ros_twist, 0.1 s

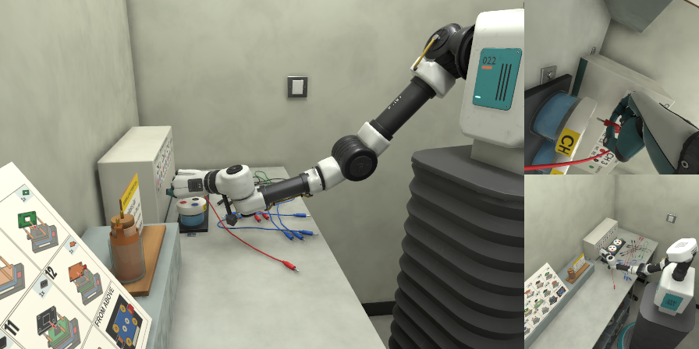R 628 -487 117, 16 -95 -27, 99 15 3, 0, tips 18 34 106, 19 54 108, 6 45 62, -10 44 56, -23 42 51. Base. Camera 715 561 512, -29 -90 -33, -95 31 0

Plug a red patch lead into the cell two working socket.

twist: {linear: {x: 0.001, y: -0.004, z: -0.019}, angular: {x: 0.00, y: 0.00, z: 0.00}}
gripper: {position: 0.000}
thumb: {thumb_x: 0.000, thumb_y: 0.000, thumb_z: 0.000}
index: {index_x: 0.000, index_y: 0.000, index_z: 0.000}
middle: {middle_x: 0.000, middle_y: 0.000, middle_z: 0.000}
ring: {ring_x: 0.000, ring_y: 0.000, ring_z: 0.000}
little: {little_x: 0.000, little_y: 0.000, little_z: 0.000}
cmd_vel: {linear: {x: 0.000, y: 0.000}, angular: {z: 0.00}}
